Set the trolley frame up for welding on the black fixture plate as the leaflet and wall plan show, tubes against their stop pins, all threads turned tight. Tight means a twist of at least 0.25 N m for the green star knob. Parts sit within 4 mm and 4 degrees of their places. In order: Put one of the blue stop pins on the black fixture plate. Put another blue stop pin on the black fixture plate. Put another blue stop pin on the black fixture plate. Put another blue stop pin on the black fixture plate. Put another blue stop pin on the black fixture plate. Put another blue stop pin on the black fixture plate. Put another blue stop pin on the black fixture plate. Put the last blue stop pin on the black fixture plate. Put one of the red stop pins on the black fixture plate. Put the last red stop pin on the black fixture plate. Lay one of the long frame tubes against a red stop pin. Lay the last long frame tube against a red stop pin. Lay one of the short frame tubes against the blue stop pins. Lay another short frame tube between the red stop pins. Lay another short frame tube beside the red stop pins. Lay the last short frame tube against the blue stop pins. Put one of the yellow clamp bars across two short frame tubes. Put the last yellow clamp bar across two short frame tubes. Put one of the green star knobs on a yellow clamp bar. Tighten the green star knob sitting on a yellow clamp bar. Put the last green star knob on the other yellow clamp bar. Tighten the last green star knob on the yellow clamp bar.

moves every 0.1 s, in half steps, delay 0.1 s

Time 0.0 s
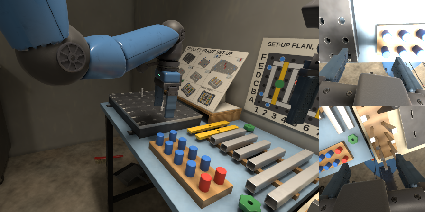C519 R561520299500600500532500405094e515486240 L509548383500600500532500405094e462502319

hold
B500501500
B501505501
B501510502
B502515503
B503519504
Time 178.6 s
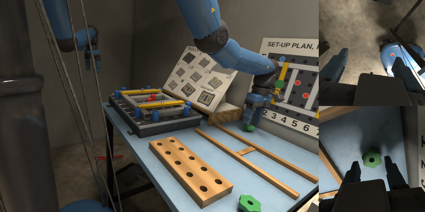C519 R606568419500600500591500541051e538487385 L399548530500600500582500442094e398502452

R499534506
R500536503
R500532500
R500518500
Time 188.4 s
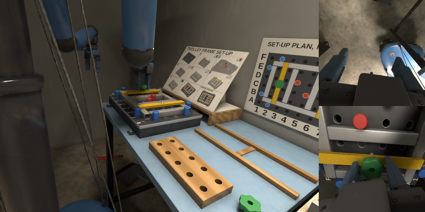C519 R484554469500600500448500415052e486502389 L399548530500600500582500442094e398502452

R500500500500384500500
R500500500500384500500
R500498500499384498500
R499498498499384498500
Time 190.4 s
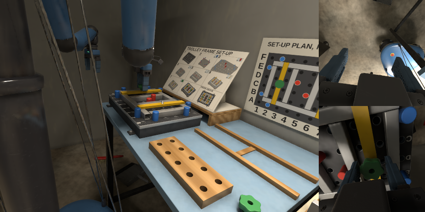C519 R484554469500600500440500580052e486502389 L399548530500600500582500442094e398502452

R500500500500394500500
R500500500500434500500
R500500500500478500500
hold
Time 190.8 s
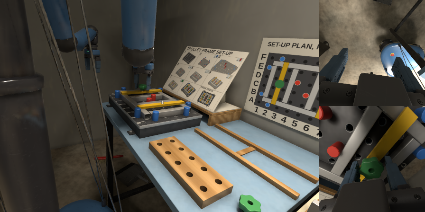C519 R484554469500600500402500521052e486502389 L399548530500600500582500442094e398502452

hold
R499498498500510500481
R499498498500526500500
R500500500500562500500
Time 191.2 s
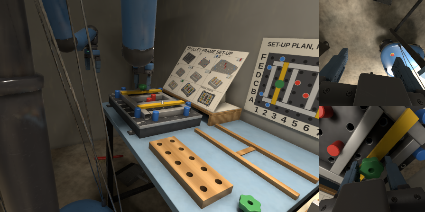C519 R484553469500600500402500522052e486502389 L399548530500600500582500442094e398502452

R500500500500596500500
R497500500500612500500
R497500500500616500500
R497500500502616499500
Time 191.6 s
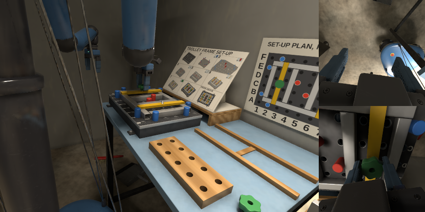C519 R484553469500600499444501583043e486502390 L399548530500600500582500442094e399502452

R497500500502616499500
R497500500503616500500
R497500500501616502500
R497500500501616502500
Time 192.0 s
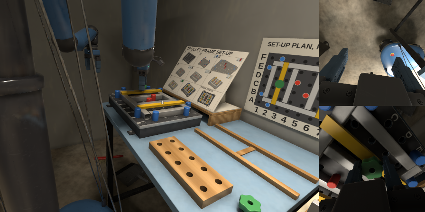C519 R484554469501600500519500598043e486502389 L399548530500600500582500442094e399502452

R497500500502616499500
R497500500502614499500
R498500501503616500500
R498500501502616499500
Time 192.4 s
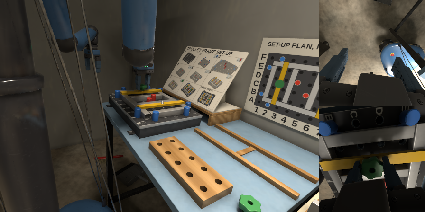C519 R484554469500600499588500548043e486502390 L399548530500600500582500442094e398502452

R498500501502616499500
R498500501502614499500
R498500501502614499500
R498500501502616499500
